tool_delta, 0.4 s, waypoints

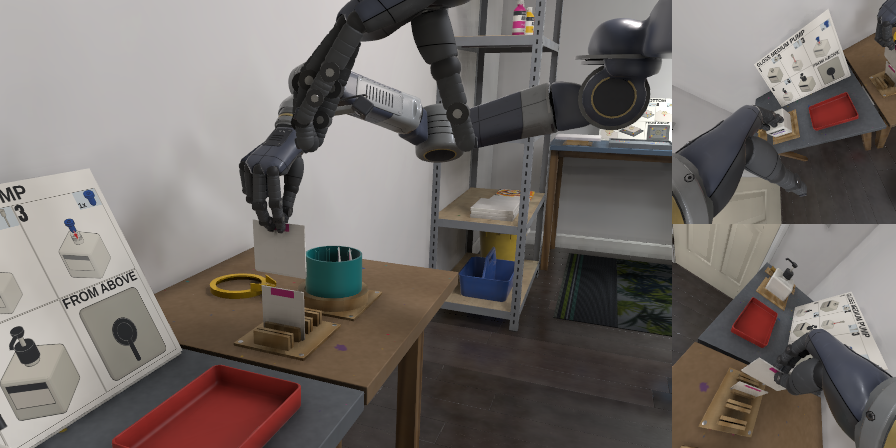R -84 207 832, -3 100 -6, -51 -6 -86, 0, tips 15 38 125, 24 52 125, 7 52 126, -10 41 61, -21 40 55. L 40 44 458, 0 100 0, 99 0 -14, 96, tips 15 12 123, 21 -106 124, 4 -106 125, -13 -107 122, -28 -104 102. Base. Camera 399, 0 24 97, 100 0 0

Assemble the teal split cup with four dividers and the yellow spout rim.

R488421490501495550501t501506498i499497499m500497499r500501499l500500500 L501501499500500500500 B501500500
